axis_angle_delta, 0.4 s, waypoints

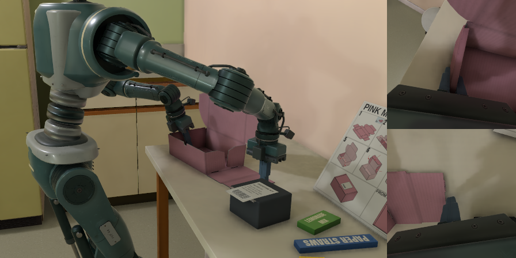R 451 -339 810, 0 1 -100, 20 -98 -1, 0. L 434 77 810, 37 0 -93, 2 -100 0, 8. Base. Camera -373 -1259 1320, 51 82 -28, 85 -53 1

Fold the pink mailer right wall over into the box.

right position: 0.2 -0.5 -2.5; rotation: -0.97 -0.24 -0.03 0.6; gripper: 0.0
left position: -0.1 0.0 -0.7; rotation: -0.51 0.04 0.86 0.7; gripper: 0.4
base: 0.0 0.0 0.0
